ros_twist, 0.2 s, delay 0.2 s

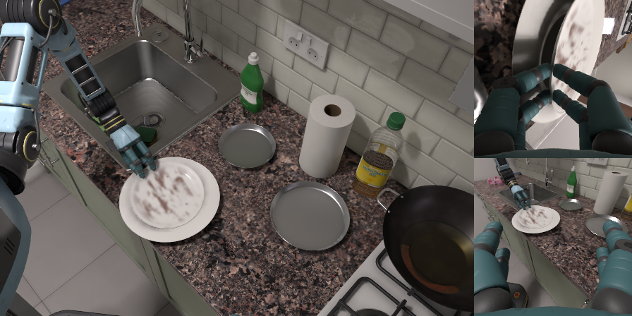R 488 -45 257, -14 96 -23, 99 15 1, 112, tips 19 -66 131, 19 66 131, -19 66 131, -19 -66 131. L 259 412 49, 58 -49 -64, 49 -41 76, 0, tips 18 5 130, 19 -7 131, -19 -7 130, -19 5 130. Camera 569 -248 1023, -5 60 -80, 99 11 1

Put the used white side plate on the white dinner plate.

right_twist: {linear: {x: 0.001, y: 0.002, z: 0.000}, angular: {x: 0.00, y: 0.00, z: 0.00}}
right_gripper: {position: 0.112}
right_thumb: {thumb_x: 0.000, thumb_y: 0.000, thumb_z: 0.000}
right_index: {index_x: 0.000, index_y: 0.000, index_z: 0.000}
right_middle: {middle_x: 0.000, middle_y: 0.000, middle_z: 0.000}
right_ring: {ring_x: 0.000, ring_y: 0.000, ring_z: 0.000}
left_twist: {linear: {x: 0.004, y: -0.001, z: -0.010}, angular: {x: 0.08, y: 0.07, z: 0.00}}
left_gripper: {position: 0.000}
left_thumb: {thumb_x: 0.000, thumb_y: 0.000, thumb_z: 0.000}
left_index: {index_x: 0.000, index_y: 0.007, index_z: -0.003}
left_middle: {middle_x: 0.000, middle_y: 0.005, middle_z: -0.004}
left_ring: {ring_x: 0.000, ring_y: 0.000, ring_z: 0.000}
